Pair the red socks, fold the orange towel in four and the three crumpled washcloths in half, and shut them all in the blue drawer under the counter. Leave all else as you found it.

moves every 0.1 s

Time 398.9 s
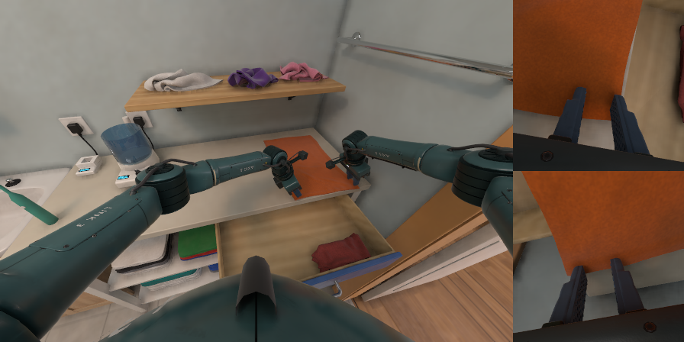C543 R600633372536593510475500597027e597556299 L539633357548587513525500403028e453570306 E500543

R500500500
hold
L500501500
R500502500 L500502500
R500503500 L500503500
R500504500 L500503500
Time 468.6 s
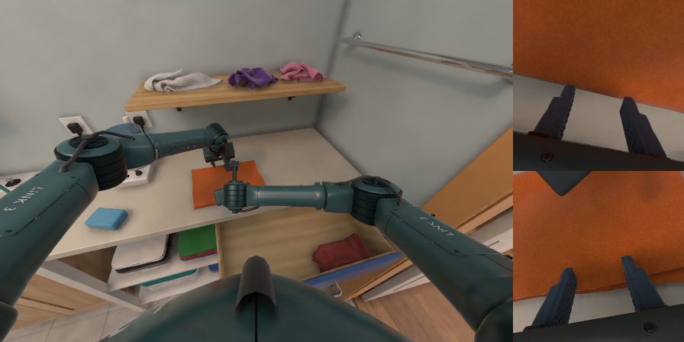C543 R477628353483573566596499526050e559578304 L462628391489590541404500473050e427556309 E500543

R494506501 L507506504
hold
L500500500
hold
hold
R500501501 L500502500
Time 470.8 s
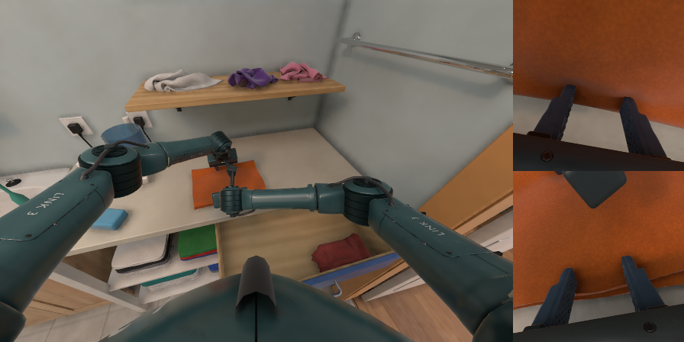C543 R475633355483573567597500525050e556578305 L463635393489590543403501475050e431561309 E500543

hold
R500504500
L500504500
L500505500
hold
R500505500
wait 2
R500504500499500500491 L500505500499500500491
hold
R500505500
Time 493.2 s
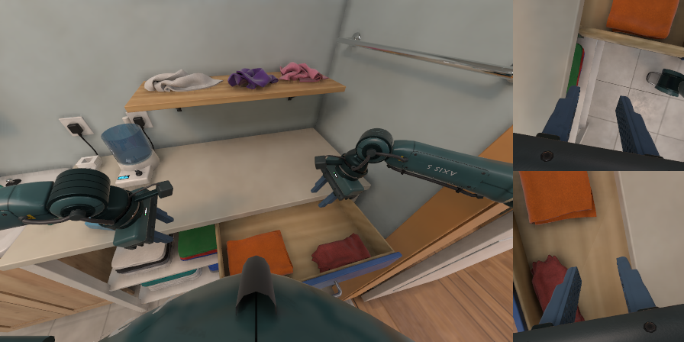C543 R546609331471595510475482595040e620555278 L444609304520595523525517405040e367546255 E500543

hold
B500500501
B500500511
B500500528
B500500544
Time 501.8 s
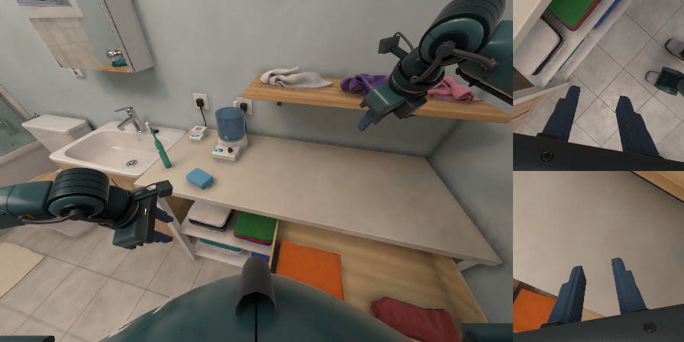C543 R570555348509586551590472532030e620537278 L444609304520595523525518405040e367546255 E500543

R507476512507515508500
R507476514507515507500
R507477515506515507500
R508477516506515507500
R509478517507515508500
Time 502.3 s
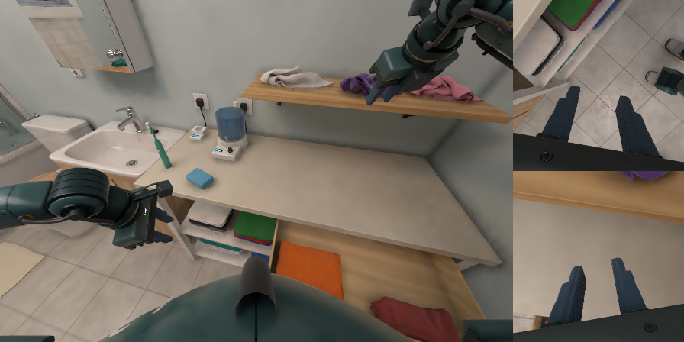C543 R574543356512581558598483503030e617534281 L444609304520595523525518405040e367546255 E500543

R509479518507515508500
R510480521506515507500
R511480525506514507500
R514482533506511506500
R516483539505507504500
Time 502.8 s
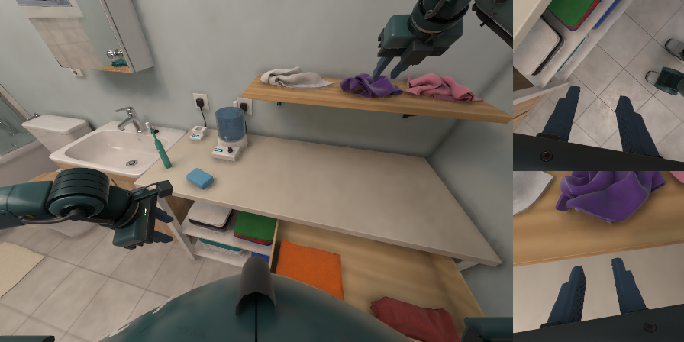C543 R580533369516576563598497479030e613531286 L444609304520595523525518405040e367546255 E500543

R516487539503504502500
R513490534503503501500
R510494526
R507496519502501500500
R504498510
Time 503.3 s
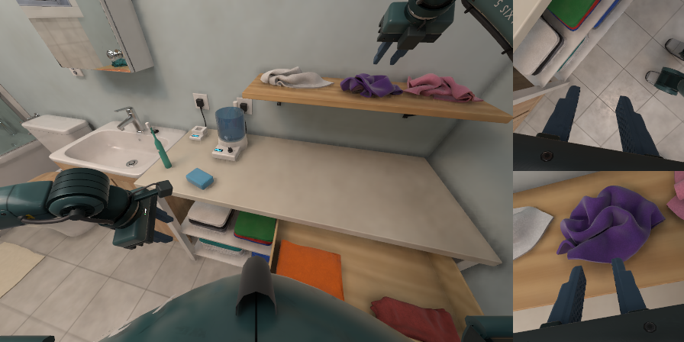C543 R586528384517575564597500475030e605528292 L444609304520595523525518405040e367546255 E500543

R501499504
hold
hold
E498500
E482493
E456483
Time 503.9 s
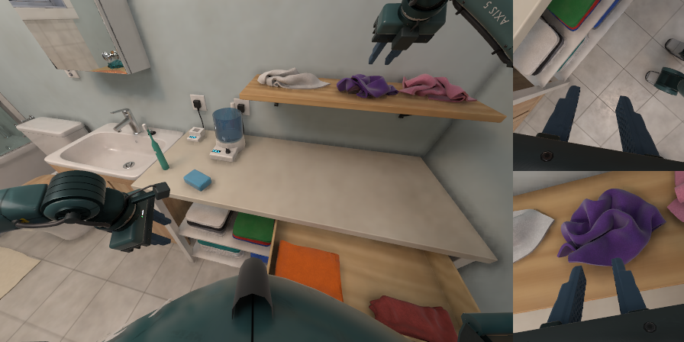C542 R581529387515574565598500478030e603528296 L441609302520595524528518406040e367546251 E498542

E433473
E427471
E445478
hold
hold
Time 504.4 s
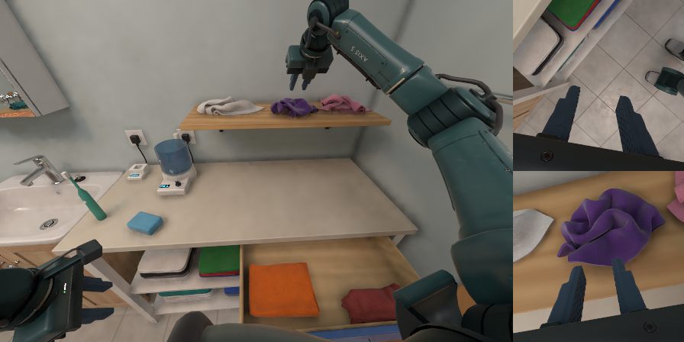C536 R532531403496574567600500507030e579531322 L423611282512595528554518418040e366549212 E482536

hold
hold
hold
hold
R493500500500502500500
R486500500501504500500
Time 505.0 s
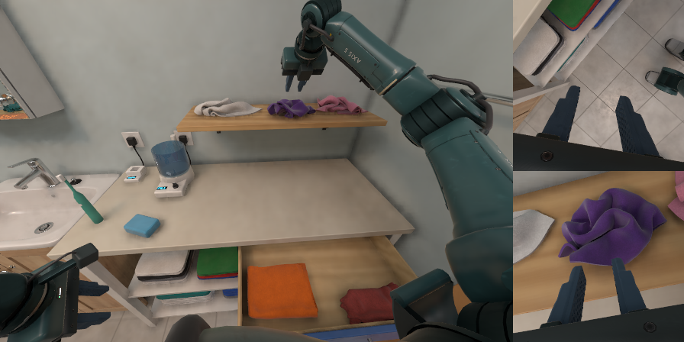C536 R529531403496574567600500506030e578531323 L422611282512595528554518418040e366549211 E481536

R478500500501506500500
R474501501502508500500
R471502502502510500500
R472503503503511500500
R476503504503511500500
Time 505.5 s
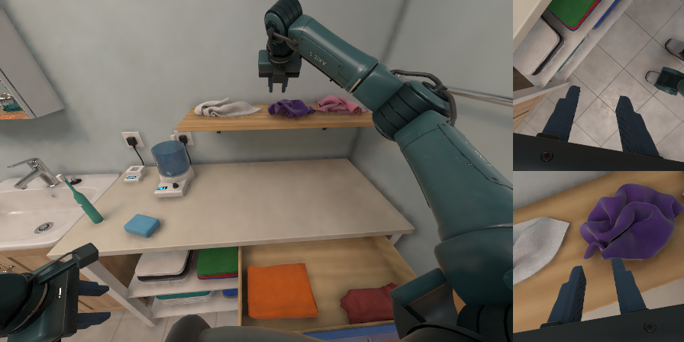C536 R516532404508572569599500489030e565528326 L423611282512595528554518418040e366549211 E481536

R481504506503511500500
R487507507502511500500
R492510509502511500500
R496517511503511499500
R498523512503509499500
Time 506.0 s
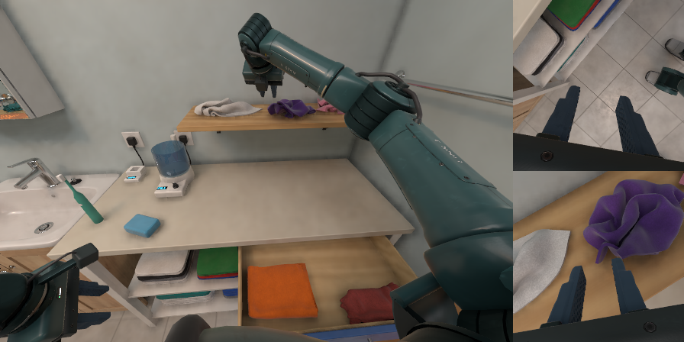C536 R511538409522568569595500469030e553528327 L423611282512595528554518418040e366549211 E481536

R499524511502507499500
R500520509501506500500
R499515506501504500500
R500511505501503500500
R500506503
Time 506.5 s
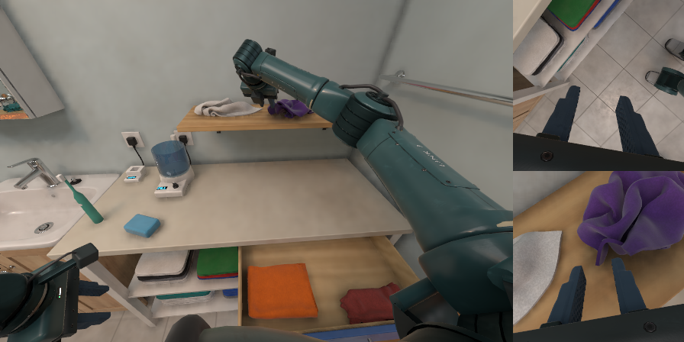C536 R511546413528567569592501461030e548533328 L423611282512595528554518418040e366549211 E481536

hold
hold
R501503503
R503506507
R506510511500500499500
R507511512
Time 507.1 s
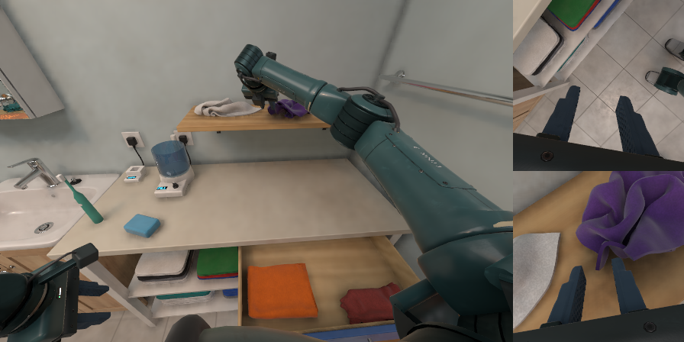C536 R512549416528567569592500461030e547534328 L423611282512595528554518418040e366549211 E481536

R506510512
R505509510
R504507508
R503505506
hold
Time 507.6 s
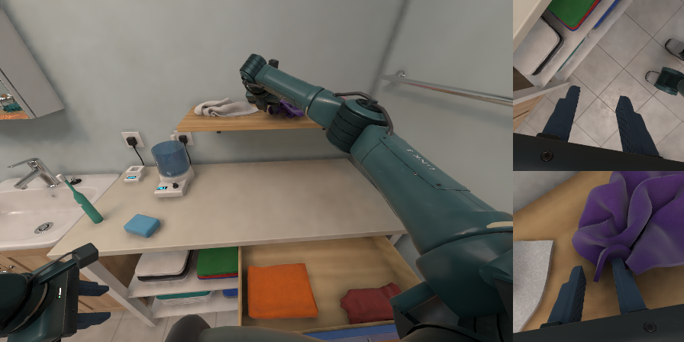C536 R514553421529567569592500461030e546536328 L423611282512595528554518418040e366549211 E481536

R500501501
hold
hold
R500500500500500500491
hold
hold
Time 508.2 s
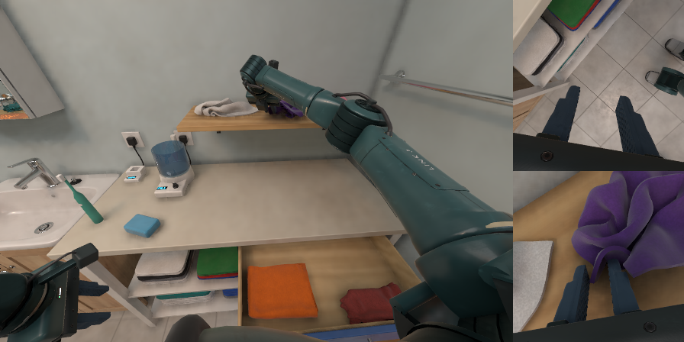C536 R514553421529567569592500461021e545536328 L423611282512595528554518418040e366549211 E481536

R500500500500500500491
hold
R500500500500500500495
hold
R500500500500500500497
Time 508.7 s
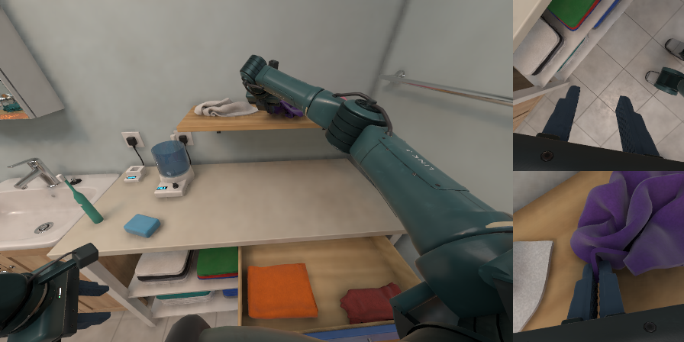C536 R514553421529567569592500461005e545536328 L423611282512595528554518418040e366549211 E481536

hold
hold
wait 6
R500493497499498500500 L502499502501502498510
R501484494498497499500 L504497504503504496500
R502475490498495499500 L506495506504507493500
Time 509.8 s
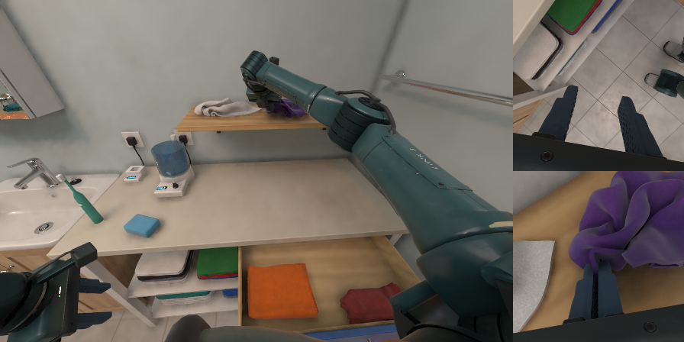C536 R514550420527568568593499464003e547534328 L423611283515594530553518417049e366549210 E481536

R502472487498494499500 L508494507504509491500
R503473485497492499500 L510494509505510491500
R504478483496491498500 L511494510505509491500
R505481482496489496500 L511494512504508492500
R505483481496488495500 L512493513503507492500
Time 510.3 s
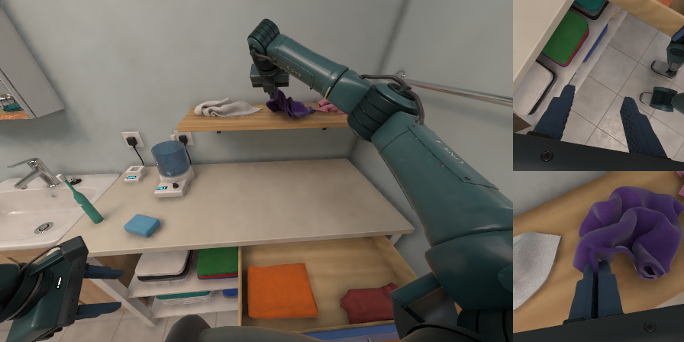C536 R516538411520570568597494478003e555529327 L428608288534588533542517411050e366549209 E481536

R505484481496487495500 L513492514502506492500
R506486480495487495500 L512492515502506493500
R507486479495486495500 L513492516503506493500
R507487478495486494500 L514492515503506493500
R506489478496487494500 L514492515503506492500
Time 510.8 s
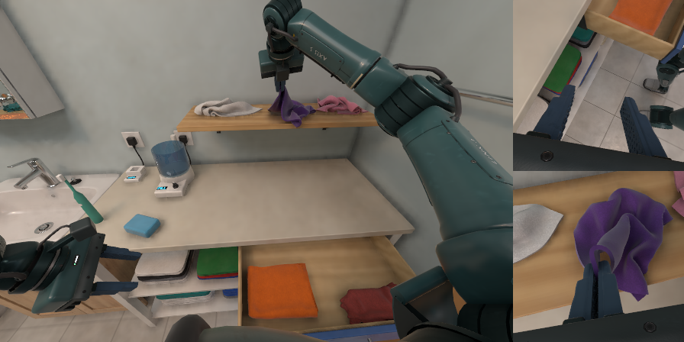C536 R519530400510574567599484503003e566526325 L435603295549581532534517407050e366550216 E481536

R506490477496487495500 L514493516503506492500e501499517
R506492478495487495500 L513494515503506493500
R505494479495486494500 L513494514503506493500
R503497480496487494500 L513495512502506493500
R502497480496487494500 L512495512502505493500
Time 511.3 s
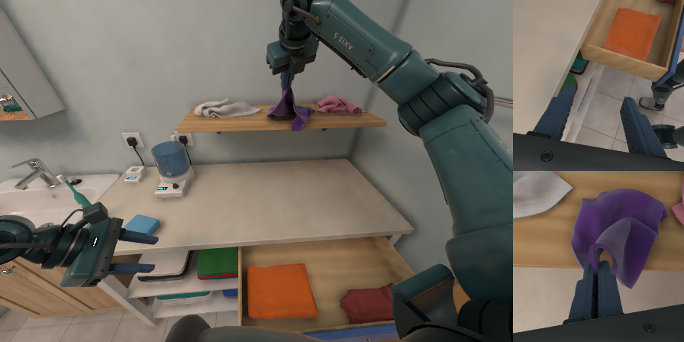C536 R522527389503578563593475527003e574525323 L442601303563572530526517405050e366551224 E481536

R502499481497487494500 L511496511502504494500
R502500482498486494500 L511496510501503496500
R501501482498486494500 L510497509500503497500
R501501482497487494500 L510497509500503496500
R501500482498487493500 L510498509500503496500
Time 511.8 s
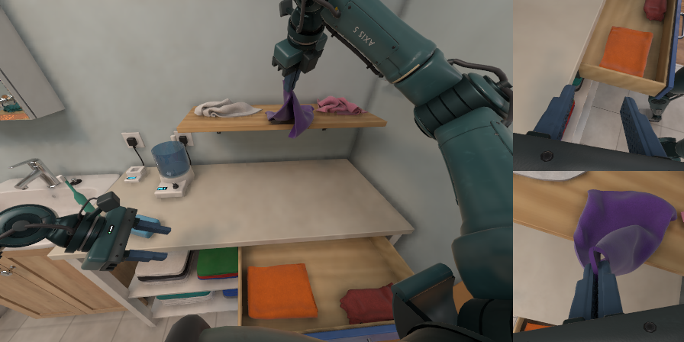C536 R523527379497580559580467549003e580526321 L447599308570566527521516404050e368553231 E481536

R501500483498486493500 L510498510500502496500
R501501483498486494500 L510497509500502497500
R502502483498487494500 L510497509501503497500
R501502483498487493500 L510497509501503496500
R501501483498487493500e509494493 L510498508500502496500
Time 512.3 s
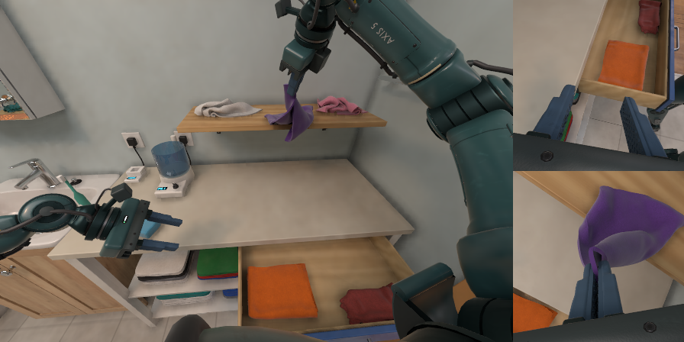C536 R523528370493583556561460568003e584526319 L453598313576561523517516403050e370556238 E481536

R501502484498486494500e511491491 L509498508500502496500
R501502484498486494500 L509498507500503496500
R501503484498486494500 L509498508500503497500
R501504484498487493500 L510498507500503497500
R501504485498487493500e507497495 L509498507500502496500
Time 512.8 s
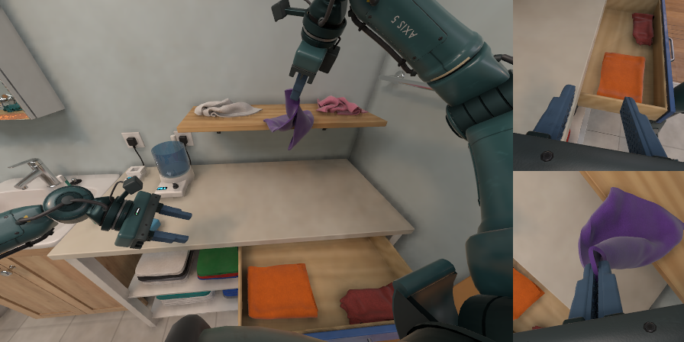C536 R524529362490585551538456581003e589524316 L458596317580556519514514402050e372558244 E481536

R501505485498487494500e508494493 L509498506500502496500
R501505485498487494500e508497494 L508499506501503496500
R501506485498486494500e506500496 L509499505501503497500
R502507486498486493500 L508499505500502497500
R501508486498487493500 L508498505500502496500
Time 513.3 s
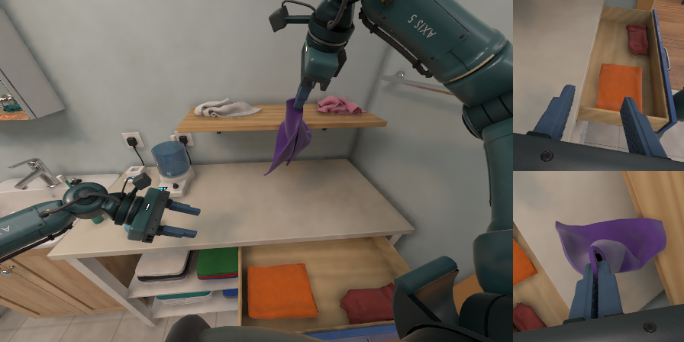C536 R525532354488588546512456589003e592523313 L462596320585551516510514402050e375562248 E481536

R501507488498488494500 L507499504500502496500
R500507491499490495500 L506499503500502497500
R501506493499492497500 L505499502500502498500
R501504494499494498500 L503500501
L502500501
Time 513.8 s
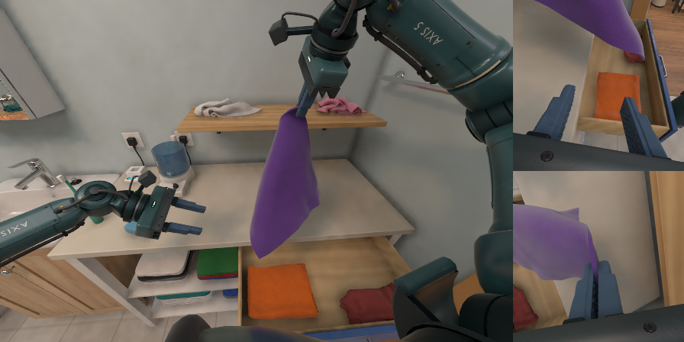C536 R525536349488590542494457590003e594524313 L465595322587547513507514401050e377564251 E481536

R499500499500499499500
R499500500
hold
hold
hold
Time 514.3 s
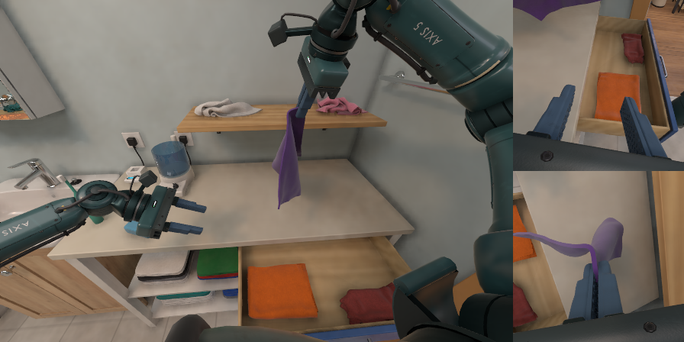C536 R525536349488590542493458590003e594524313 L465595322587547513507514401050e377564251 E481536

hold
hold
hold
hold
hold
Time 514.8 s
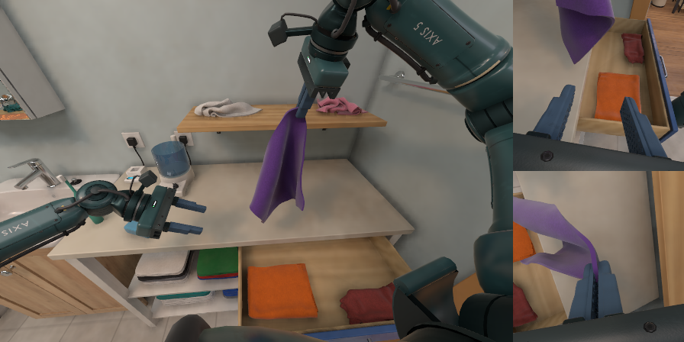C536 R525536349488590542493457590003e594524313 L465595322587547513507514401050e377564251 E481536

hold
hold
hold
hold
hold
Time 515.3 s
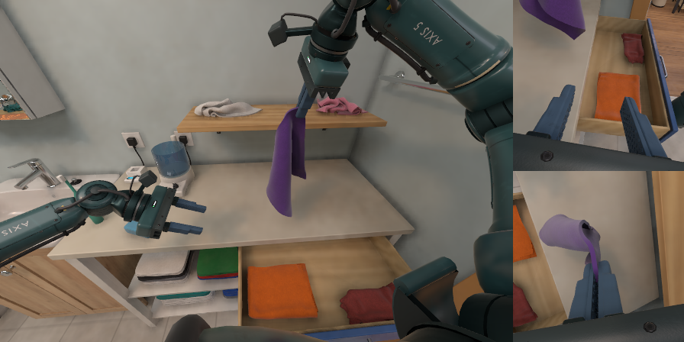C536 R525536349488590542493457590003e594524313 L465595322587547513507514401050e377564251 E481536

hold
hold
hold
hold
hold
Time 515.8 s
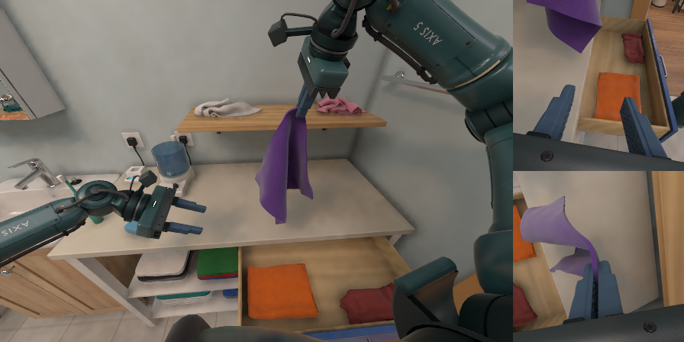C536 R525536349488590542493457590003e594524313 L465595322587547513507514401050e377564251 E481536

hold
hold
hold
hold
hold
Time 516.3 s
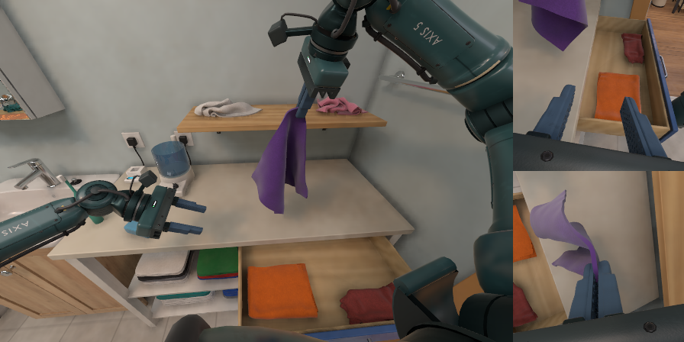C536 R525536349488590542493457590003e594524313 L465595322587547513507514401050e377564251 E481536

hold
hold
hold
hold
hold
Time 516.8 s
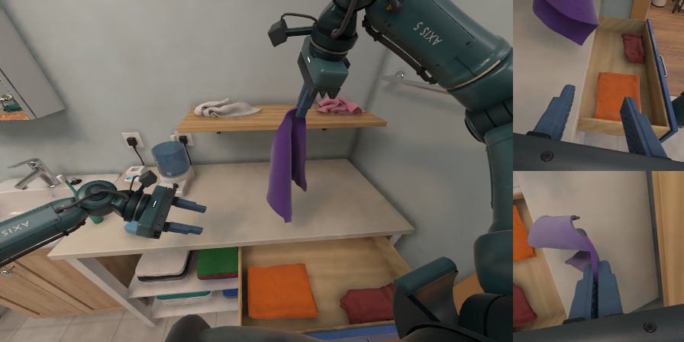C536 R525536349488590542493457590003e594524313 L465595322587547513507514401050e377564251 E481536

hold
hold
hold
hold
hold
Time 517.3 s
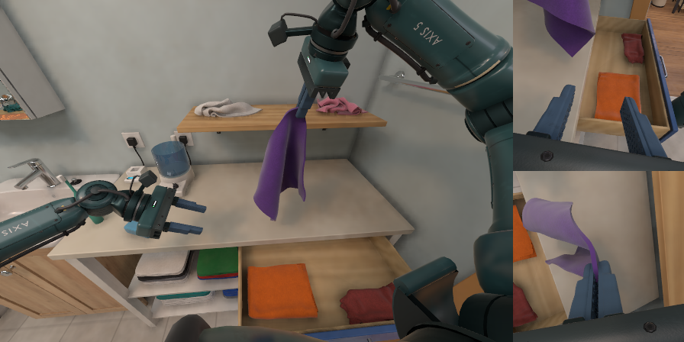C536 R525536349488590542493457590003e594524313 L465595322587547513507514401050e377564251 E481536

hold
hold
hold
hold
hold
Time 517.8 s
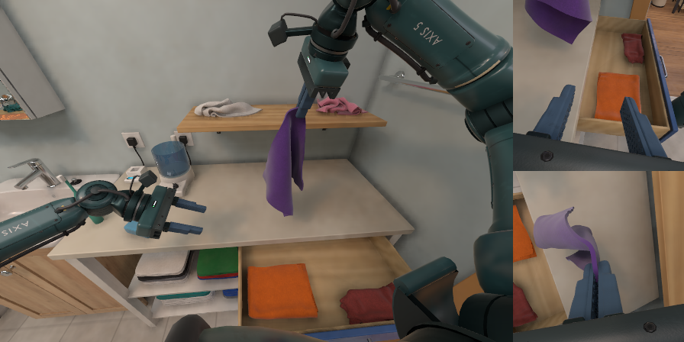C536 R525536349488590542493457590003e594524313 L465595322587547513507514401050e377564251 E481536

hold
hold
hold
hold
hold
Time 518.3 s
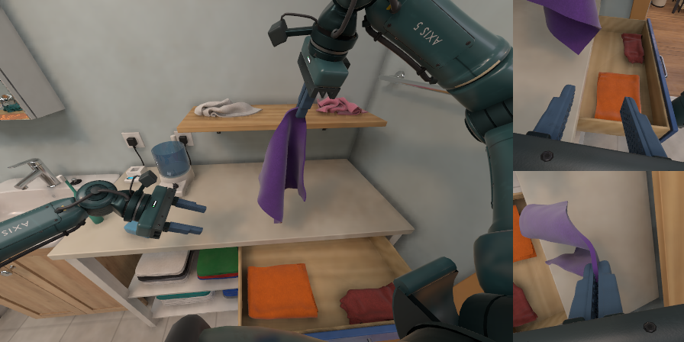C536 R525536349488590542493457590003e594524313 L465595322587547513507514401050e377564251 E481536

hold
hold
hold
hold
hold
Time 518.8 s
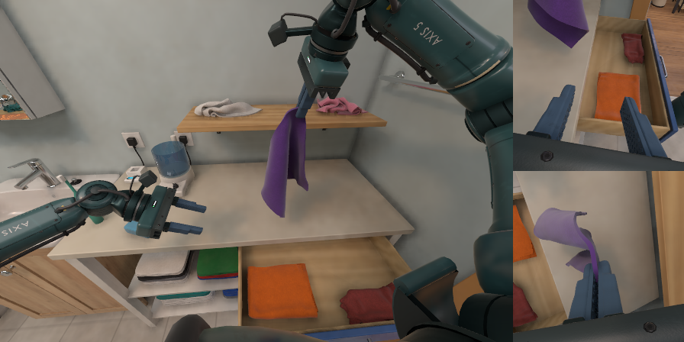C536 R525536349488590542493457590003e594524313 L465595322587547513507514401050e377564251 E481536

hold
hold
hold
hold
hold
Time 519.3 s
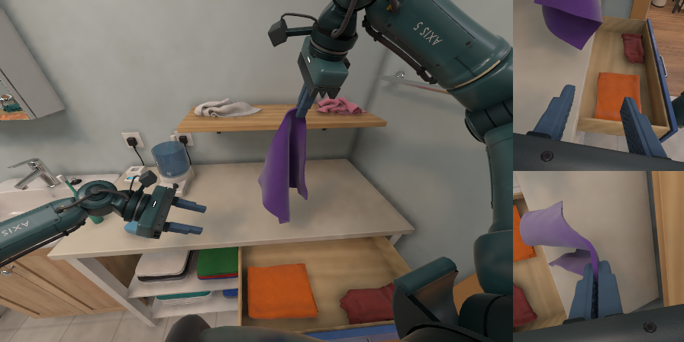C536 R525536349488590542493457590003e594524313 L465595322587547513507514401050e377564251 E481536

hold
hold
hold
hold
hold
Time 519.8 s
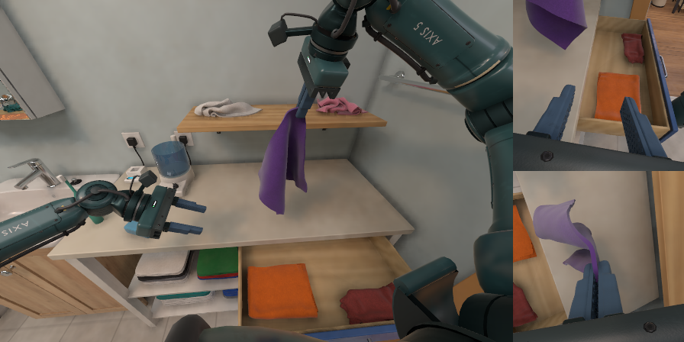C536 R525536349488590542493457590003e594524313 L465595322587547513507514401050e377564251 E481536

hold
hold
hold
hold
hold
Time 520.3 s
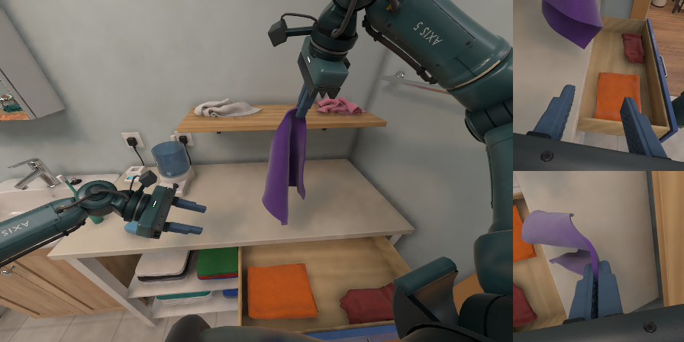C536 R525536349488590542493457590003e594524313 L465595322587547513507514401050e377564251 E481536

hold
hold
hold
hold
hold
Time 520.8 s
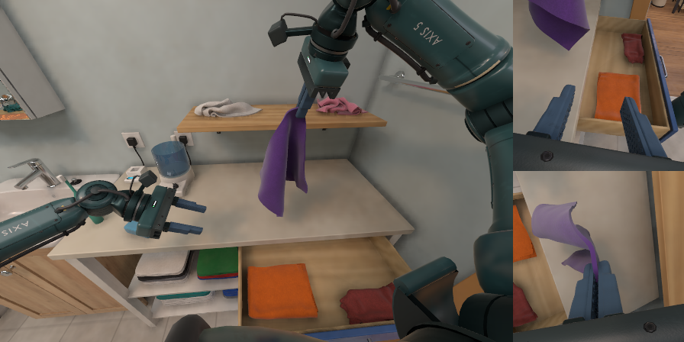C536 R525536349488590542493457590003e594524313 L465595322587547513507514401050e377564251 E481536

hold
hold
hold
hold
hold
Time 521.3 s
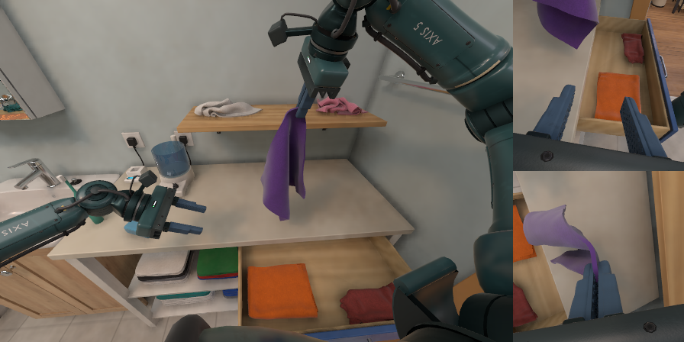C536 R525536349488590542493457590003e594524313 L465595322587547513507514401050e377564251 E481536

hold
hold
hold
hold
hold
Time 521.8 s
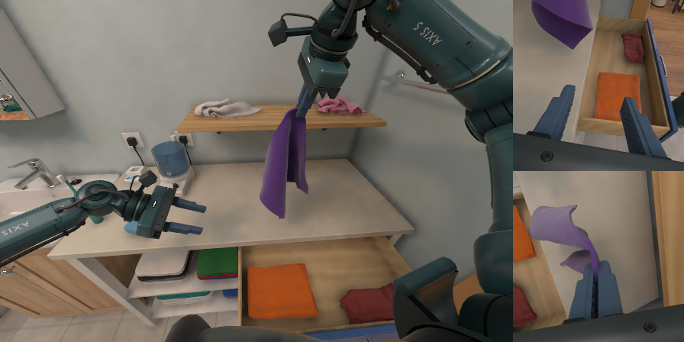C536 R525536349488590542493457590003e594524313 L465595322587547513507514401050e377564251 E481536

hold
hold
hold
hold
hold
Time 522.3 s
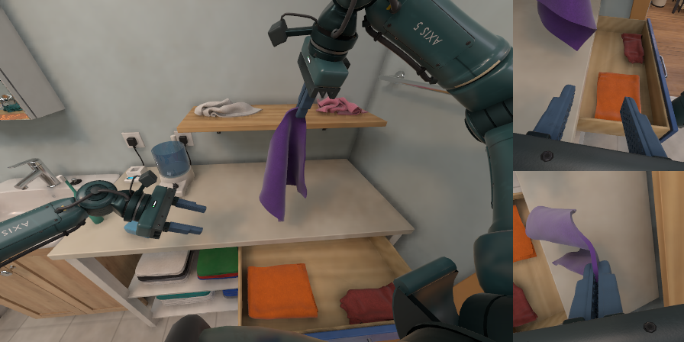C536 R525536349488590542493457590003e594524313 L465595322587547513507514401050e377564251 E481536

hold
hold
hold
hold
hold
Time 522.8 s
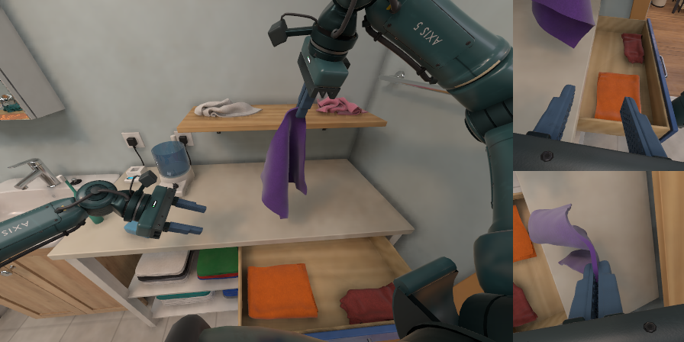C536 R525536349488590542493457590003e594524313 L465595322587547513507514401050e377564251 E481536

hold
hold
hold
hold
hold
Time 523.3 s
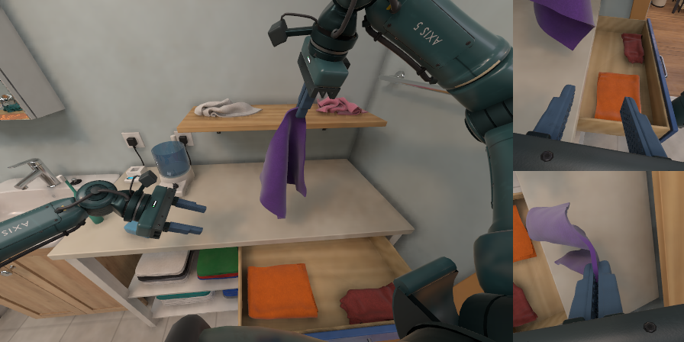C536 R525536349488590542493457590003e594524313 L465595322587547513507514401050e377564251 E481536

hold
Le499490502
Le498479504
Le499474506
L500500499e500474506
